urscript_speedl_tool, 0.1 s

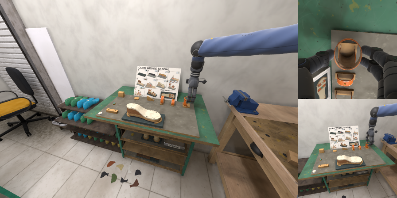R 319 386 681, 0 100 0, -26 1 -96, 57, tips 0 -40 176, 15 40 178, -15 40 178. Base. Head -9 30. Camera 473, 0 50 87, 100 0 0

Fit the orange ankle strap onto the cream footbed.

speedl(in_tool([-0.001, -0.002, -0.025, 0.00, 0.00, 0.00]), a=5)
rq_move(183)
set_thumb([0.000, 0.000, 0.000])
set_index([0.000, 0.000, 0.000])
set_middle([0.000, 0.000, 0.000])
set_base([0.000, 0.000, 0.00])
set_head([0.00, 0.00])
